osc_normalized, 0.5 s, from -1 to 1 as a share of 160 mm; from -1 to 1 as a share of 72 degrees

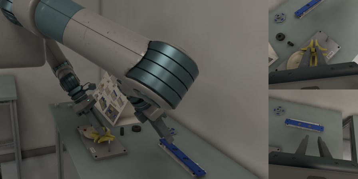R 494 -290 165, 57 3 -82, 6 -100 0, 38. L 360 9 70, 47 -33 -82, -58 -82 0, 21. Base. Camera 26 -990 592, 41 86 -30, 91 -42 4

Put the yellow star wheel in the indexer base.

[0.000, 0.000, 0.000, 0.000, 0.000, 0.000, 0.41, -0.003, 0.005, -0.046, 0.000, 0.000, 0.000, 1.00, 0.000, 0.000, 0.000]
